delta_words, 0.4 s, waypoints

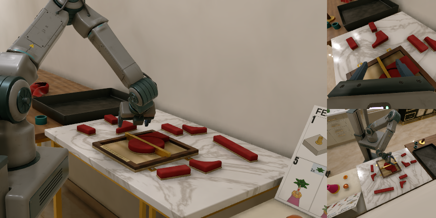R -89 433 1374, -17 67 72, 97 0 23, 82. Base. Camera 515, 1 27 96, 100 -4 0

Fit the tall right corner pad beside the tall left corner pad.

R left 26 away 83 cw 29 B500500500
